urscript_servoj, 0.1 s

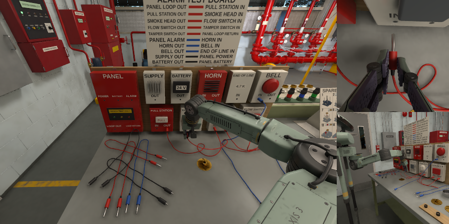R joints 48 105 -92 101 91 -68 39, 818 57 73, 35 11 -93, 29 -96 -1, 13. Torso joints 596. Base. Camera 243 21 568, 82 20 -53, 24 -97 0
servoj([0.8349, 1.8250, -1.6083, 1.7686, 1.5829, -1.1805, 0.6813])
rq_move(228)
set_torso([0.596])
set_base([0.000, 0.000, 0.0000])

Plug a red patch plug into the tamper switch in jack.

servoj([0.8271, 1.8241, -1.6136, 1.7586, 1.5780, -1.1839, 0.6792])
rq_move(255)
set_base([0.000, 0.000, 0.0001])
